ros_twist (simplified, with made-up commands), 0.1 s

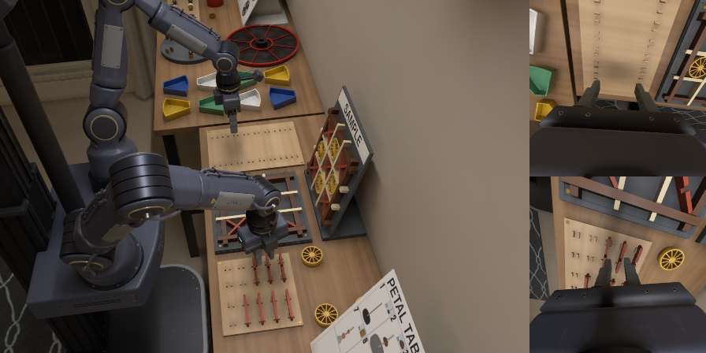R 435 -193 63, 1 1 -100, 94 35 1, 22. L 401 274 112, 0 0 -100, 4 -100 0, 64. Base. Camera 372 -904 1073, 7 69 -72, 99 -13 -3

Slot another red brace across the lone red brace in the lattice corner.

right_twist: {linear: {x: -0.104, y: -0.211, z: -0.007}, angular: {x: -0.07, y: -0.01, z: -0.74}}
right_gripper: {position: 0.022}
left_twist: {linear: {x: 0.000, y: 0.000, z: 0.000}, angular: {x: 0.00, y: 0.00, z: 0.00}}
left_gripper: {position: 0.064}
cmd_vel: {linear: {x: 0.000, y: 0.000}, angular: {z: 0.00}}
